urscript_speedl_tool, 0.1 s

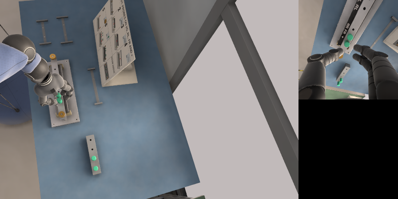R -238 993 358, 9 100 -2, 77 -5 63, 28, tips 0 -26 176, 15 25 178, -15 25 178. Base. Camera 2002, 15 93 35, 99 -16 0

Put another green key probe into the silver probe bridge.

speedl(in_tool([-0.242, -0.031, 0.046, -0.50, -0.92, -0.02]), a=5)
rq_move(208)
set_thumb([0.000, 0.000, 0.000])
set_index([0.000, 0.000, 0.000])
set_middle([0.000, 0.000, 0.000])
set_base([0.000, 0.000, 0.00])
